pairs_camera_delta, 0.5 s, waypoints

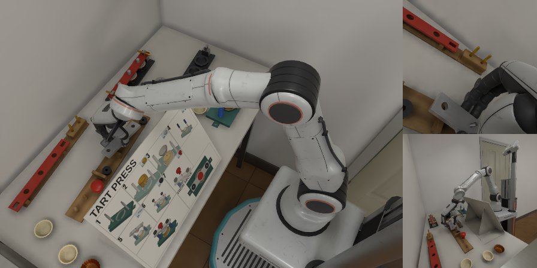R -279 18 1077, 10 54 83, -84 -41 37, 31, tips 21 41 176, 34 92 178, 9 94 178, -14 57 88, -30 56 79. Base. Camera 973, 2 -53 -84

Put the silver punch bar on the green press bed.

position x=+45 y=-60 z=-29 rotation rx=+0.6 ry=-0.1 rz=-0.5 grip=-15 thumb thumb_x=+3 thumb_y=+28 thumb_z=-9 index index_x=-2 index_y=-16 index_z=-5 middle middle_x=+0 middle_y=-17 middle_z=-7 ring ring_x=-1 ring_y=+2 ring_z=-8 little little_x=+0 little_y=+2 little_z=-6 | base forward=+0 left=+0 turn_left=+0.0
